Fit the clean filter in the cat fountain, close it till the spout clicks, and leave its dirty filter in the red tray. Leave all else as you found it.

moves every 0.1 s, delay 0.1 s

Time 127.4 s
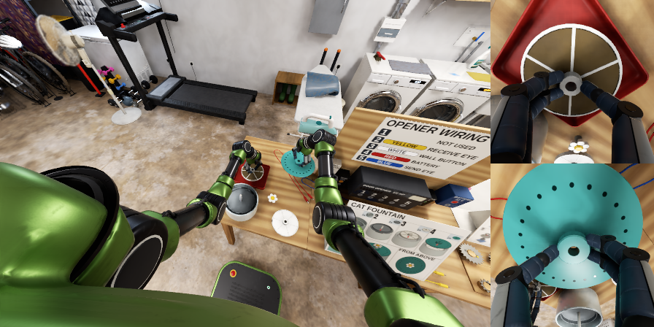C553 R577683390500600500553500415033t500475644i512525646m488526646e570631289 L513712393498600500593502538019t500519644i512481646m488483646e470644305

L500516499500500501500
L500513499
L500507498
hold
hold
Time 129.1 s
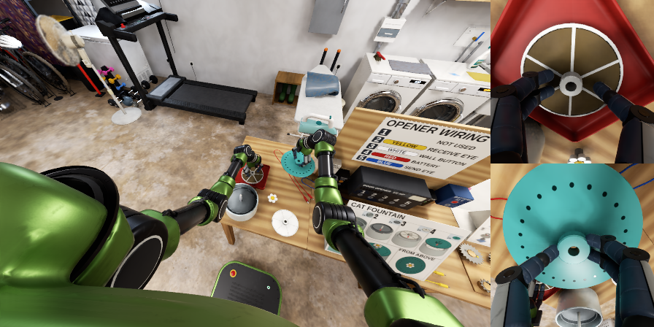C553 R577683390500600500553500415033t500475644i512525646m488526646e570631289 L514718393497600499593503538053t500538645i512468646m488468646e470643306

L501477497500501500500t500496500
L505469488500503500500t500497500
L511467476500505500500
Rt500519494i500482494 L519471462500507500500
L525477453500509500500
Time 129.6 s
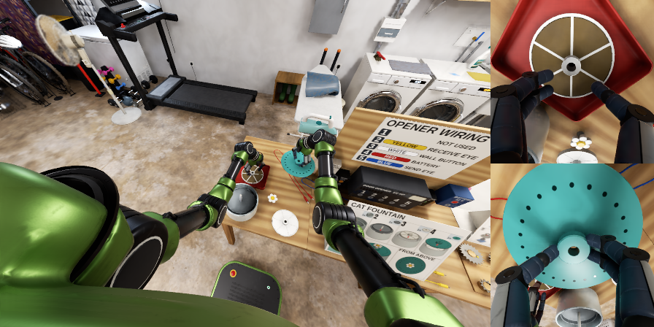C553 R577683389500600500553500415033t500475644i512525646m488526646e570631289 L517706386498600500594502533049t500534645i512468646m488467647e470647300

L528485446500510500500
L529490444499511500500
L530494443499511499500
L530496443499511499500
L530498442499511499500
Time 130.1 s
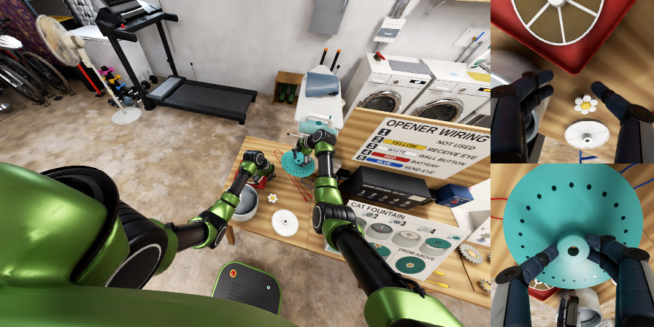C553 R577683390500600500553500415033t500475644i512524646m488525646e570631289 L530702363498600500598502517049t500534645i512468646m488467647e470654285

L530499443500511499500
L530501443500511499500
L529503443499511499500
L529505443499511499500
L529506444499511499500
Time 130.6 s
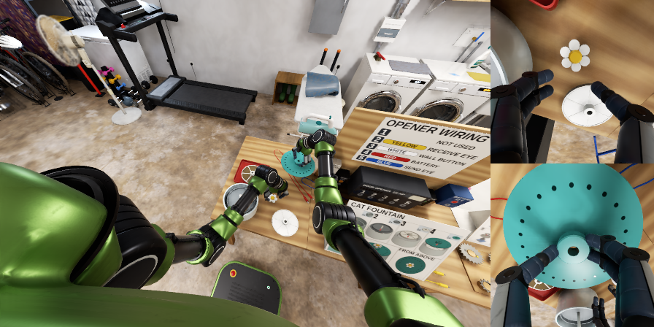C553 R577683390500600500553500415033t500475644i512524646m488525646e570631289 L543703338499600500600501501049t500534645i512468646m488467647e468657274

L528508446500510499500
L526510450499509499500
L520512460499508499500
L514511472499506499500
L507508484
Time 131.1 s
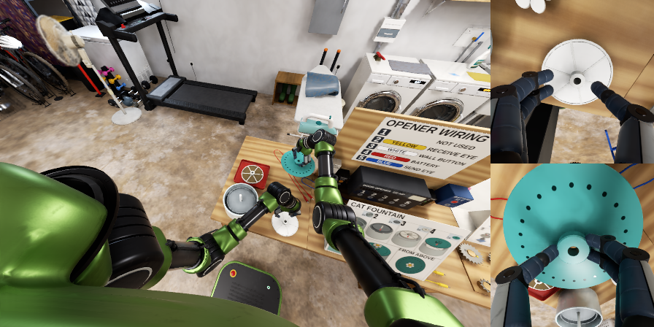C553 R577683390500600500553500415033t500475644i512524646m488525646e570631290 L554707319500600500599500487049t500534645i512468646m488467647e468658269

hold
hold
hold
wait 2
L501507497
L502514496
